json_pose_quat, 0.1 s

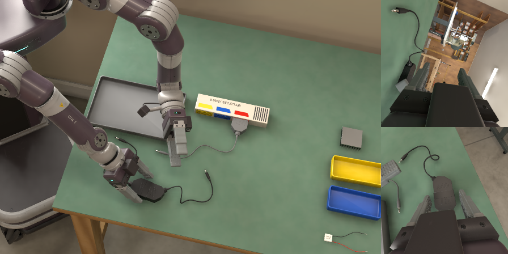R 540 226 803, 48 40 -78, 64 -76 1, 70. L 543 336 897, 93 -36 -8, 13 12 98, 72. Camera 1194 -83 2427, -41 28 -87, 48 88 6
{"right": {"position": [0.540, 0.226, 0.803], "rotation": [0.110, -0.886, -0.325, -0.312], "gripper": 0.070}, "left": {"position": [0.543, 0.336, 0.897], "rotation": [0.586, 0.572, 0.463, 0.340], "gripper": 0.072}}

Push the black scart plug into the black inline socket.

{"right": {"position": [0.539, 0.226, 0.804]}}
